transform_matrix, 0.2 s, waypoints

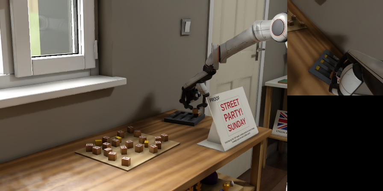R 630 -387 803, -15 2 -99, 99 -3 -15, 7, tips 24 46 155, 26 85 157, 9 64 89, -14 60 80, -32 60 73. Base. Camera 179 1162 1218, 42 -88 -21, -90 -43 1
matrix: 0.030 0.989 -0.145 0.630 0.999 -0.027 0.021 -0.387 0.017 -0.146 -0.989 0.803; gripper: 0.007; thumb: 0.024 0.046 0.155; index: 0.026 0.085 0.157; middle: 0.009 0.064 0.089; ring: -0.014 0.060 0.080; little: -0.032 0.060 0.073
base: 0.000 0.000 0.000

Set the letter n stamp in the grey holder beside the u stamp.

matrix: 0.030 0.988 -0.151 0.629 0.999 -0.025 0.033 -0.387 0.029 -0.152 -0.988 0.798; gripper: 0.000; thumb: 0.026 0.059 0.150; index: 0.028 0.073 0.151; middle: 0.009 0.063 0.090; ring: -0.014 0.061 0.079; little: -0.031 0.060 0.073
